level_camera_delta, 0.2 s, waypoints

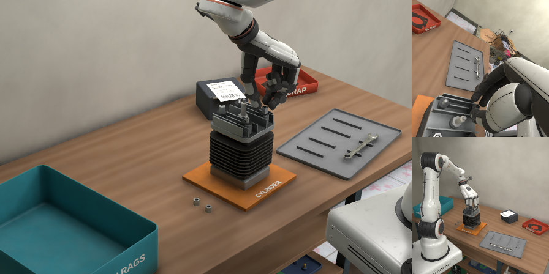R 148 689 1398, -1 100 -1, 87 1 49, 13, tips 21 49 176, 34 84 178, 9 84 177, -14 56 93, -30 56 84. Base. Camera 904, 1 49 87, 100 -2 0

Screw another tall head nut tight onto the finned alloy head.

R502500499501446500501t499500500i500500500m500500500r500500501l500500500 B500500500
